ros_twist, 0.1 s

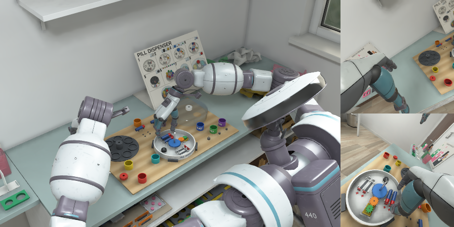R 737 -48 60, 0 0 -100, 4 100 0, 34, tips 21 20 153, 21 96 155, 8 54 93. L 613 383 288, 0 0 -100, -100 0 0, 119, tips 22 14 152, 30 -130 154, 6 -130 154. Base. Camera -297 808 1147, 61 -52 -59, -65 -76 0

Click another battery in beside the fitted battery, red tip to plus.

right_twist: {linear: {x: -0.008, y: -0.023, z: -0.004}, angular: {x: 0.00, y: 0.00, z: 0.00}}
right_gripper: {position: 0.024}
right_thumb: {thumb_x: 0.000, thumb_y: 0.033, thumb_z: 0.000}
right_index: {index_x: 0.000, index_y: -0.034, index_z: 0.000}
right_middle: {middle_x: 0.000, middle_y: 0.000, middle_z: 0.000}
left_twist: {linear: {x: 0.000, y: 0.000, z: 0.000}, angular: {x: 0.00, y: 0.00, z: 0.00}}
left_gripper: {position: 0.119}
left_thumb: {thumb_x: 0.000, thumb_y: 0.000, thumb_z: 0.000}
left_index: {index_x: 0.000, index_y: 0.000, index_z: 0.000}
left_middle: {middle_x: 0.000, middle_y: 0.000, middle_z: 0.000}
cmd_vel: {linear: {x: 0.000, y: 0.000}, angular: {z: 0.00}}
